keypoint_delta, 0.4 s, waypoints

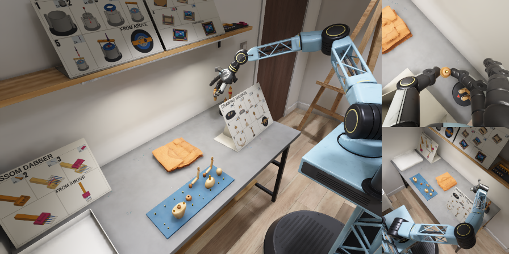R 129 643 1323, -54 84 6, 3 -5 100, 19, tips 0 -22 175, 30 96 176, 0 20 178, -30 94 176. Base. Camera 880, -3 57 82, 100 6 0

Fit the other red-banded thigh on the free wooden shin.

R567527591501500516499501486t500515495i500500500m500478491r500500500 B500500500
